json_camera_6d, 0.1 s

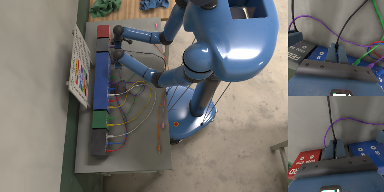R -199 -347 1712, -14 38 92, 1 93 -38, 11. L -192 -221 1661, -14 17 98, 7 98 -16, 12. Base. Camera 2343, -6 -38 -92
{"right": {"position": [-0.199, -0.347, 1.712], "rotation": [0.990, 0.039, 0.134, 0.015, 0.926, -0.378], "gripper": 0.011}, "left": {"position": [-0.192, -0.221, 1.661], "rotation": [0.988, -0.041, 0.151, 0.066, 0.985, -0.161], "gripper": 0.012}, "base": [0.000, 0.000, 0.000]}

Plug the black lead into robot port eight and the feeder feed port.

{"right": {"position": [-0.204, -0.341, 1.714], "rotation": [0.990, 0.023, 0.140, 0.032, 0.925, -0.379], "gripper": 0.000}, "left": {"position": [-0.199, -0.222, 1.666], "rotation": [0.988, -0.023, 0.152, 0.047, 0.986, -0.159], "gripper": 0.000}, "base": [0.000, 0.000, 0.000]}
